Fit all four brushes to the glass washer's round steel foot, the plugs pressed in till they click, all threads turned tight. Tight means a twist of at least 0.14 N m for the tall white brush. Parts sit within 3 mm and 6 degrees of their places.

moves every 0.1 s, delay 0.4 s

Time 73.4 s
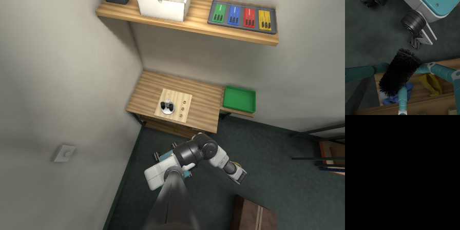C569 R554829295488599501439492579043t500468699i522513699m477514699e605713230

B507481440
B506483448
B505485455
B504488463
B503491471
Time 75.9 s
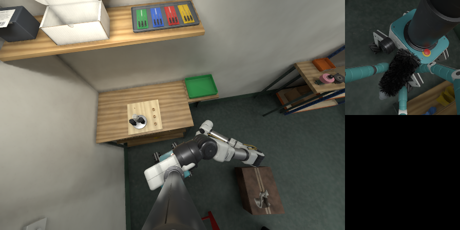C569 R553794285470584454423507564043t500468699i522512699m478514699e627694253

R464425517480492515500
R460430521481493515500
R457435523482494514500
R456444523485495512500
R457452523487496510500e479512550
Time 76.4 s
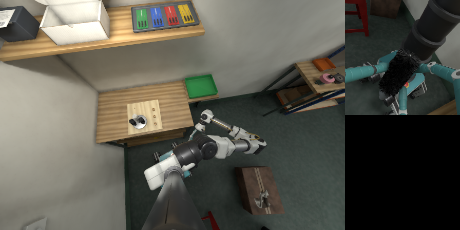C569 R544762286463561430415507552043t500468699i522512699m478514699e630688271

R457460523489498508500
R456464524491498507500
R452467526492499507500
R447468529494499506500
R440470533495499505500
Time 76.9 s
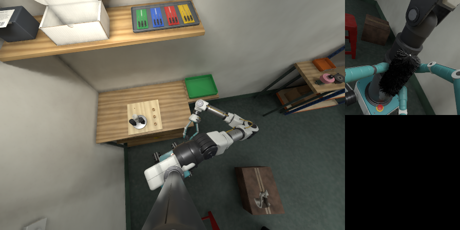C569 R528739294461539417410503544043t500468699i522512699m478514699e625688295

R435471536496499504500
R430475538
R427478539498500502500
R425483540
R424487540e427510544
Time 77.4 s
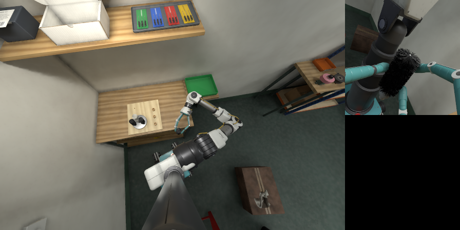C569 R508726305460528413409500542043t500468699i522512699m478514699e610702309

R423493540e427502542
R423497539
R423502538e427490537
R423505538e426485534
R423510537e424483530
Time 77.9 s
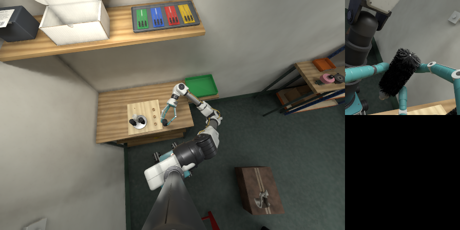C569 R481719320460524411409499541043t500468699i522512699m478514699e583715325

R424513536t500516496i497490498m504489498e418482523
R425517532
R426519528
R431522521
R438523513
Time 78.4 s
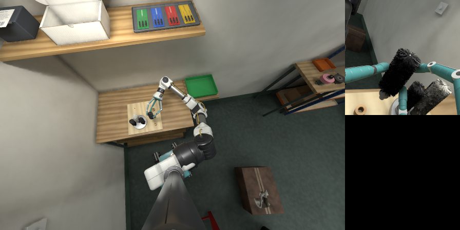C569 R452721336460524411409499541043t500468699i522512699m478514699e554711340

R453520504
R468515497
R483509495
hold
hold
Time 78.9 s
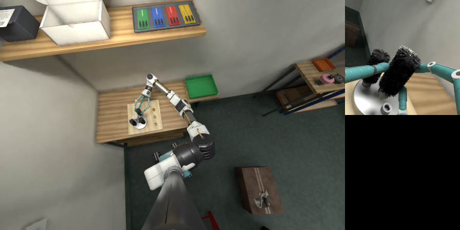C569 R426729346460524411409499541043t500468699i522512699m477514699e522703344

hold
hold
hold
hold
hold
R499499497
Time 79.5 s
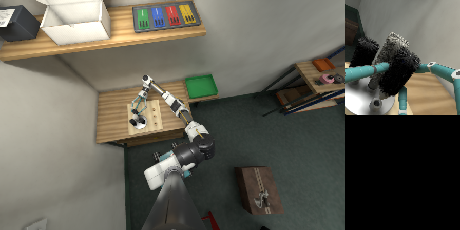C569 R420732346460525412409499541043t500468699i522512699m477514699e513700343

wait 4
R500499498
R500502499501500499500
R500504499
R500505500
R501506500501500499500
R501506500
R501506498501500499500
R500506497
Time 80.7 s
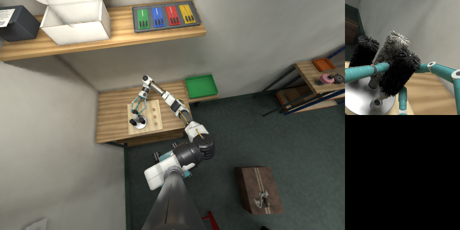C569 R420733346460525412409499541043t500468699i522512699m477514699e512700343

R499506496
R498507496
R498507496
R499507497
R500506498
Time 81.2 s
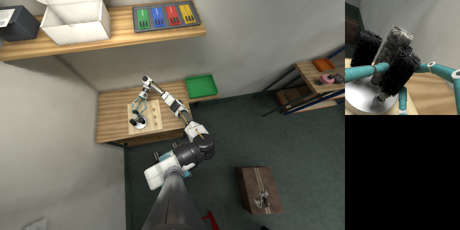C569 R420736346460526412409500541043t500468699i522512699m477514699e511700342

R500508498
R500498498
hold
hold
hold
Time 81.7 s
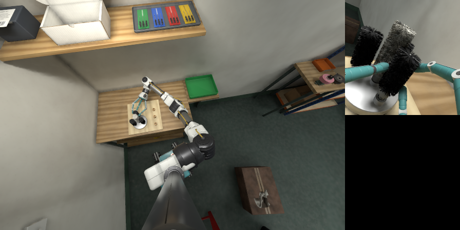C569 R420739346460526412409500541043t500467699i522512699m478513699e510700342

hold
hold
R500493498
R500489498
R501485499500500501500
R502485499499500502500
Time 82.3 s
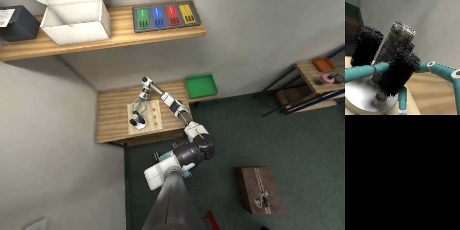C569 R420738345460527412409500541043t500467699i522512699m478513699e511701342

R502489500498500502500
R501492499
hold
hold
hold
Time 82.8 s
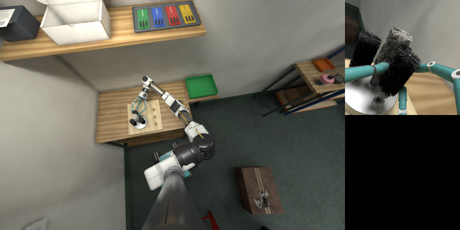C569 R420735345460526412409499541043t500467699i522512699m478513699e512701342

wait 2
R501501499
R501502500501500499500
R502504501
R501505500
R501506499
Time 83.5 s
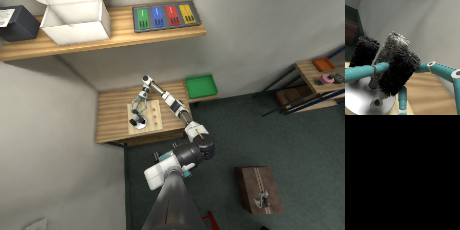C569 R420733345460524412409499541043t500467699i522512699m478513699e512701342

R499507497
R499506497
R498506496501500500500
R498506496
R499507497
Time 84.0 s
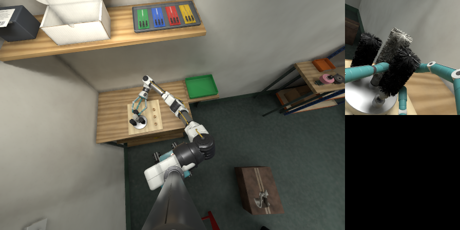C569 R421735346460525412409499541043t500467699i522512699m478513699e511700342

R500507498
R501507498
R500507498
R500507498
R500507498
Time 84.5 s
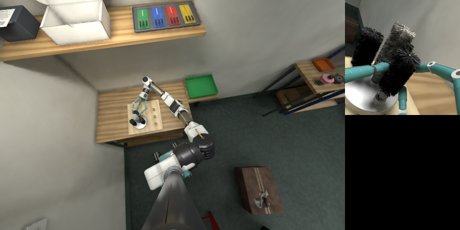C569 R420738346460526412409499541043t500467699i522512699m478513699e510701342

R500507499
R500498498
Ri495491497m502490498
hold
hold
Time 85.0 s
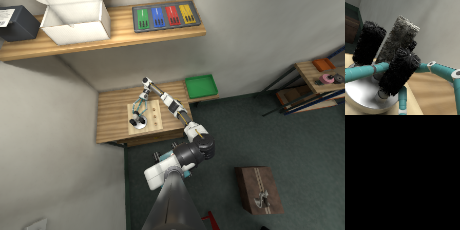C569 R420741346460525412409499541043t500467699i522512699m478513699e508700341

hold
hold
R501499499t500511498i497494499m502493499
Rt500502500i499499500m501498500
Rt500499500i501500500m499500500
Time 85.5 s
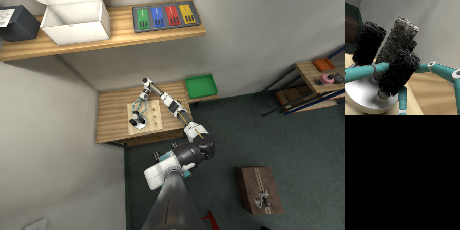C569 R420741346460526412409499541043t500468699i522512698m478513698e508700341

Rt500499500i502500500m499500500
Rt500499500i502501500m498501500
Rt500498500i502501500m497501500
Rt500493500i509505500m489505500
Ri509505500
Rt500497500
Rt500501501i503502501m498501501
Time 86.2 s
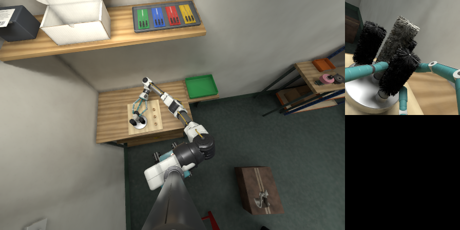C569 R420741346460526412409499541047t500465699i524514699m477515699e509700341

R500497498t500502500
R501494500503499503500
R501489501507498505500
R502484503511496508500
R503480503514495511500
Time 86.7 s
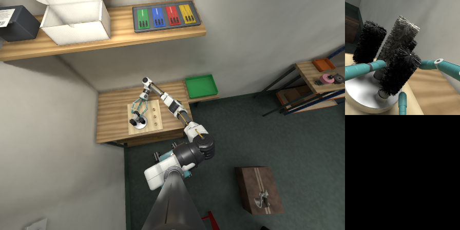C569 R420741346460526412409499541066t500459700i534519699m466520699e509700341

R503477503517493513500
R504475503519492515500t500503500i496498500m503498500e516495509
R504472502521490516500t500506499i492496498m508495498e518488513
R504470500523488518500t500500501i499500500m501499500e519485514
R503467498525486519500t500502500i497498500m503498500e517485513
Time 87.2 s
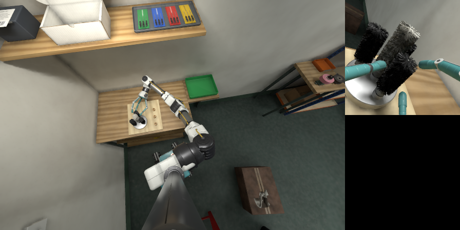C569 R421737347461532414408487537066t500461699i534519700m466520700e512701342

R503465496528483521500t500501501i502501501m498501501e516483514
R502462491532478523500t500502500e516477516
R502459488536472525500e513474516
R502457482540466526500e511465518
R501458477542461526500e506463517
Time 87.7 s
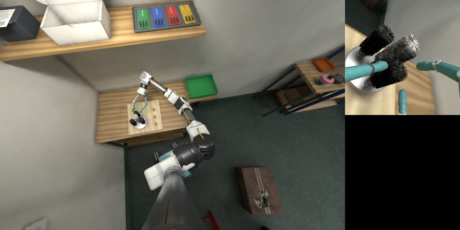C569 R423727349464548420410458515055t500464699i529517699m471517699e519698346

R500460474542456524500e504454517
R499466472541453521500e497455514
R499472471539450517500e493449513
R499481471538447514500e488452509
R498490472536445510500e486448507
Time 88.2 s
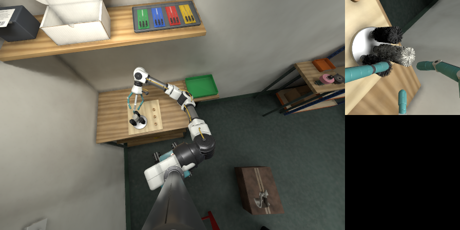C569 R424714345472574439435439456057t500465700i530518700m470517700e525687353

R498500474534443506500e480457502
R497512477532443502500e479457500
R498520482528446498500e478469497
R498524487523455497500
R499521492516467496500
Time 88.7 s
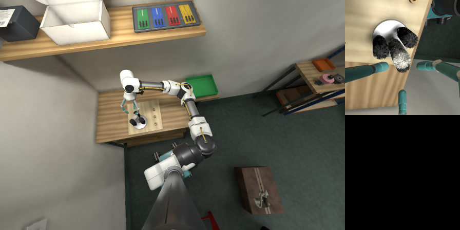C569 R424707337486594469496469405057t500465700i530518700m470517700e522669357

R499514495510480497500
hold
R500502498
hold
hold
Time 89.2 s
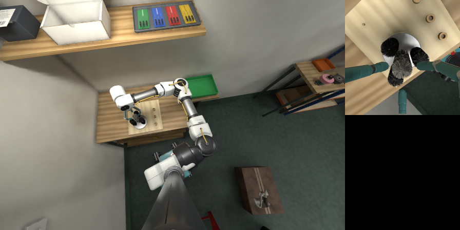C569 R425714333499600497554498416057t500465700i530518700m470517700e514658357

hold
R499505499t500501500i499499500m501499500
R499511499t500503499i496498499m504498499
R499518499t500509498i489494497m511494497
R499521499t500503500i497498500m503498500
R499521498t500497501i503502501m497502501
